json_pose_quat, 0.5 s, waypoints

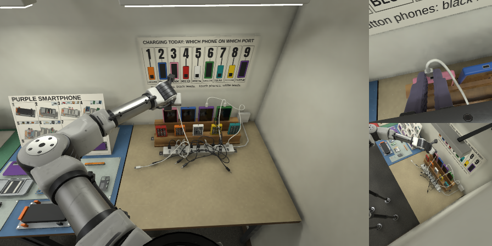R 913 38 218, 68 -1 -73, 0 -100 1, 11. Base. Head -3 44. Camera 252 -4 725, 72 -3 -69, -5 -100 0
{"arm": {"position": [0.913, 0.038, 0.218], "rotation": [0.004, 0.930, -0.001, 0.368], "gripper": 0.011}, "base": [0.000, 0.000, 0.000], "head": [-0.047, 0.767]}

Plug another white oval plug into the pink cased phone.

{"arm": {"position": [0.910, 0.037, 0.214], "rotation": [0.002, 0.928, 0.003, 0.372], "gripper": 0.000}}
